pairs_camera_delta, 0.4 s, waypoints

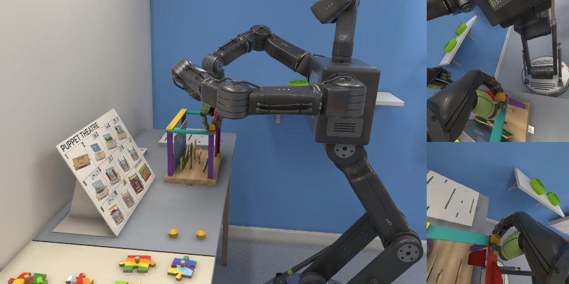R 23 -144 1617, -3 95 33, 44 -28 85, 18, tips 15 30 124, 24 63 125, 6 64 125, -10 43 56, -22 41 51. L -6 -58 1362, -2 95 32, -84 15 -52, 19, tips 14 -30 124, 24 -63 125, 6 -64 125, -10 -43 56, -22 -42 51. Base. Camera 1413, 2 -95 -32

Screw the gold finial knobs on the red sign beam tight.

R: position x=+0 y=-1 z=-1 rotation rx=+0.0 ry=-1.9 rz=-0.7 grip=-14 thumb thumb_x=+0 thumb_y=+1 thumb_z=+0 index index_x=+0 index_y=-1 index_z=+0 middle middle_x=+0 middle_y=-1 middle_z=+0 ring ring_x=+0 ring_y=+0 ring_z=+1 little little_x=+0 little_y=+0 little_z=+0 | L: position x=+0 y=+0 z=+0 rotation rx=+0.0 ry=-1.9 rz=-0.7 grip=-14 thumb thumb_x=+0 thumb_y=-1 thumb_z=+0 index index_x=+0 index_y=+1 index_z=+0 middle middle_x=+0 middle_y=+1 middle_z=+0 ring ring_x=+0 ring_y=+0 ring_z=+0 little little_x=+1 little_y=+1 little_z=+1 | base forward=+0 left=-1 turn_left=+0.0
